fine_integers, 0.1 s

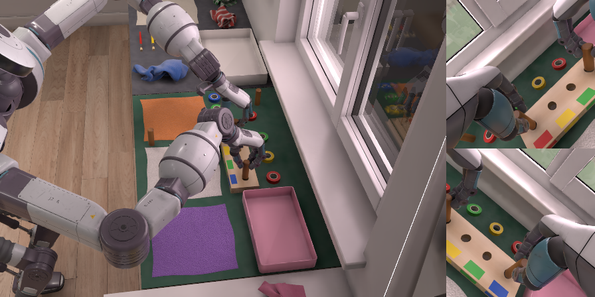R 866 -3 102, 2 -1 -100, 96 28 2, 12, tips 22 40 153, 30 73 154, 5 72 155. L 845 199 101, 1 1 -100, -99 16 -1, 12, tips 22 -41 153, 30 -73 154, 6 -74 155. Base. Camera 675 -1175 1287, 7 72 -69, 100 -6 4
86633,-298,10153,18753,24953,84,1192,2157,4020,15288,2970,7348,15401,544,7158,15481,84513,19945,10121,-20281,23774,65,1200,2181,-4095,15315,2987,-7293,15407,569,-7375,15486,0,0,0

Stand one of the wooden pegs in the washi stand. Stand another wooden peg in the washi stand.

86648,-308,9538,18670,24842,23,40,2095,4981,15007,2928,6790,15231,581,6561,15234,84560,19823,9629,-20147,23652,172,0,2183,-4958,15091,2957,-6903,15292,612,-6747,15210,0,-2,1
